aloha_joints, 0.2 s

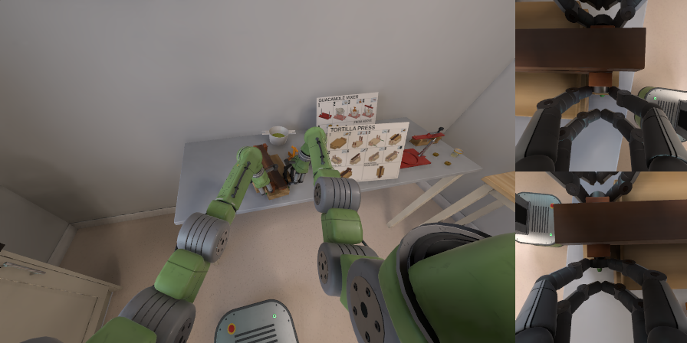R joints 18 29 59 2 56 -118 16, 608 -293 71, -2 30 -95, 99 11 1, 22, tips 17 -22 147, 18 16 142, -18 6 142, -18 -6 141. L joints -31 28 49 17 41 -96 66, 590 -164 69, 10 -30 -95, -99 -12 -7, 21, tips 18 17 147, 18 -20 147, -18 -7 144, -18 7 144. Torso joints 734. Base. Camera 113 -19 730, 66 -15 -74, -22 -98 0
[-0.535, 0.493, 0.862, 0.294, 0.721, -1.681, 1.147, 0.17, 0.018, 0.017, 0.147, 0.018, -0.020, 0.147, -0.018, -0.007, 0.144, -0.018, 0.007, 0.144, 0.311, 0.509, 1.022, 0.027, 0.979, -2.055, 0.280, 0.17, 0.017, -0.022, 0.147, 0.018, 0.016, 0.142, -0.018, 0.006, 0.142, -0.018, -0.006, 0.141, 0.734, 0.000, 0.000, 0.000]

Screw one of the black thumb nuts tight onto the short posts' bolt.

[-0.535, 0.498, 0.857, 0.293, 0.719, -1.679, 1.146, 0.18, 0.018, 0.019, 0.147, 0.018, -0.021, 0.147, -0.018, -0.009, 0.144, -0.018, 0.009, 0.144, 0.313, 0.528, 1.000, 0.020, 0.981, -2.059, 0.280, 0.17, 0.017, -0.023, 0.146, 0.018, 0.016, 0.142, -0.018, 0.007, 0.141, -0.018, -0.007, 0.140, 0.734, 0.000, 0.000, 0.000]
